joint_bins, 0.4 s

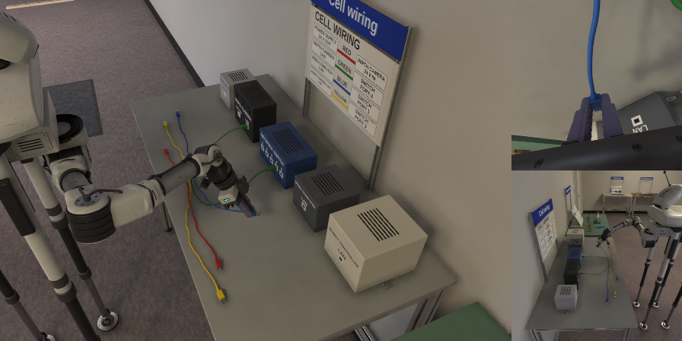R joints 88 104 -93 124 70 -70 75, 694 -238 77, 42 -27 -86, 53 85 0, 14. Torso joints 616. Base. Camera 376 -1055 999, 29 70 -66, 92 -38 0

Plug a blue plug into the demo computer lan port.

117 121 128 92 150 154 45 0 128 128 128 128
